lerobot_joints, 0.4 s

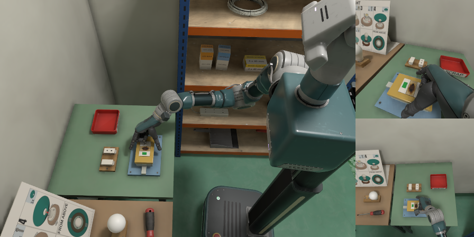R joints 10 26 -19 106 43 -59 28, 513 -56 57, -6 55 -84, 99 10 0, 72, tips 15 -12 123, 15 106 124, 6 44 74, -10 40 66, -21 39 60. Torso joints 748. Camera 332 455 992, 6 -58 -81, -99 -13 2
{"j1.pos": 9.8, "j2.pos": 25.7, "j3.pos": -19.3, "j4.pos": 105.7, "j5.pos": 43.4, "j6.pos": -59.2, "j7.pos": 27.9, "grip.pos": 75, "thumb_x.pos": 15.1, "thumb_y.pos": -12.3, "thumb_z.pos": 123.0, "index_x.pos": 15.4, "index_y.pos": 105.5, "index_z.pos": 123.8, "middle_x.pos": 5.7, "middle_y.pos": 43.6, "middle_z.pos": 74.2, "ring_x.pos": -9.7, "ring_y.pos": 40.4, "ring_z.pos": 66.3, "little_x.pos": -21.1, "little_y.pos": 39.0, "little_z.pos": 60.0, "t1.pos": 747.8}

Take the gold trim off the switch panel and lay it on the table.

{"j1.pos": 9.7, "j2.pos": 25.6, "j3.pos": -19.4, "j4.pos": 105.5, "j5.pos": 43.2, "j6.pos": -58.8, "j7.pos": 27.8, "grip.pos": 67, "thumb_x.pos": 15.1, "thumb_y.pos": -7.3, "thumb_z.pos": 124.0, "index_x.pos": 15.4, "index_y.pos": 99.3, "index_z.pos": 125.2, "middle_x.pos": 5.7, "middle_y.pos": 43.5, "middle_z.pos": 74.0, "ring_x.pos": -9.8, "ring_y.pos": 40.6, "ring_z.pos": 66.2, "little_x.pos": -20.6, "little_y.pos": 39.0, "little_z.pos": 60.1, "t1.pos": 747.9}
